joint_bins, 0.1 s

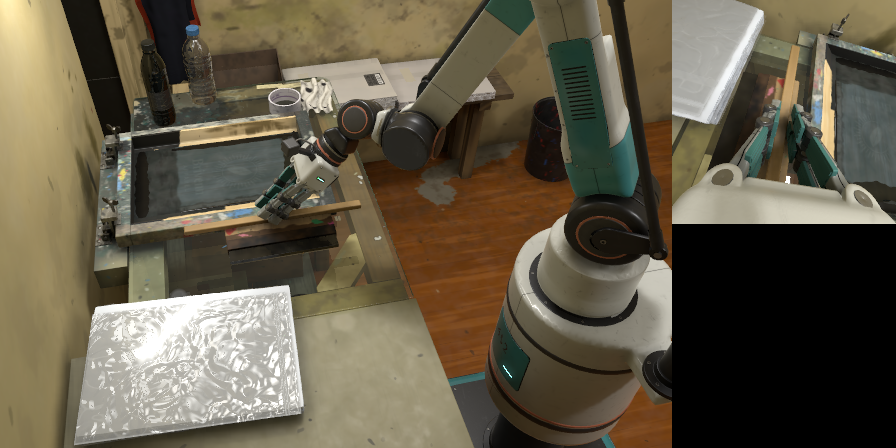R joints 41 25 155 32 58 130, 544 -289 110, 69 0 -72, 0 -100 0, 17. Torso joints 16. Camera 616 610 960, -15 -69 -71, -98 22 0

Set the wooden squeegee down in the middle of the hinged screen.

129 129 127 129 129 127 0 128
